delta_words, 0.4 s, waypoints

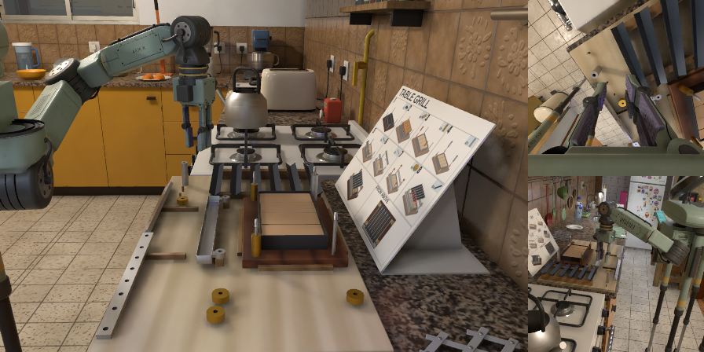R -157 270 996, 1 100 0, 90 -1 -44, 30. Base. Camera 401, 0 34 94, 100 -1 0

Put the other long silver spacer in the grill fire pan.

R left 37 down 29 away 24 ccw 3 B500500500
